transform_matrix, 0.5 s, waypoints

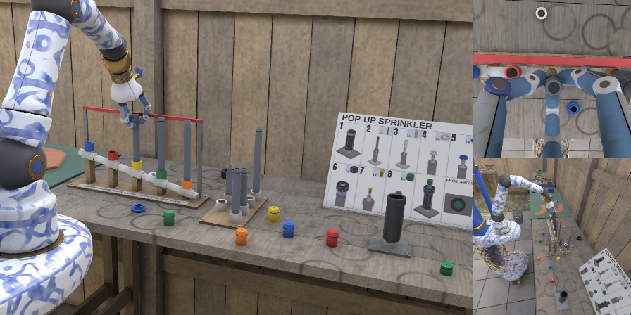R 599 137 229, 41 5 -91, -30 -94 -18, 16, tips 0 -15 146, 15 8 146, -14 8 145. Base. Camera -616 -843 581, 85 44 -28, 47 -88 3
matrix: 0.863 -0.299 0.407 0.599 -0.348 -0.936 0.050 0.137 0.366 -0.185 -0.912 0.229; gripper: 0.016; thumb: 0.000 -0.015 0.146; index: 0.015 0.008 0.146; middle: -0.014 0.008 0.145
base: 0.000 0.000 0.000

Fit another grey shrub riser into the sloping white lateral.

matrix: 0.864 -0.299 0.405 0.595 -0.347 -0.937 0.049 0.137 0.364 -0.183 -0.913 0.230; gripper: 0.026; thumb: 0.000 -0.022 0.146; index: 0.020 0.012 0.146; middle: -0.019 0.011 0.145
